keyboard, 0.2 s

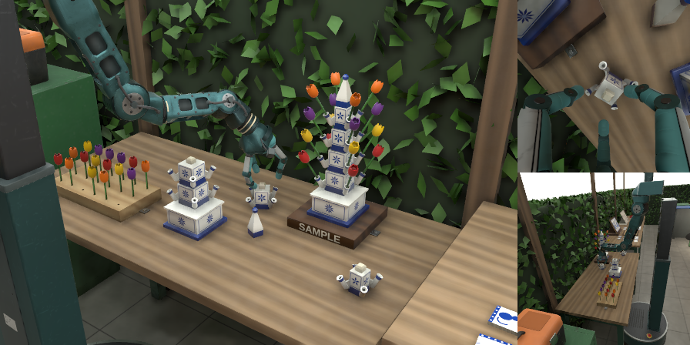R 1 739 1446, 13 98 11, -99 12 10, 69, tips 0 -43 153, 38 22 152, -37 21 152. Base. Camera 836, -1 45 89, 100 1 0

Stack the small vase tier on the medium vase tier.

> f14 x5 thumb 0 -3 0 index 2 1 0 middle -3 1 0
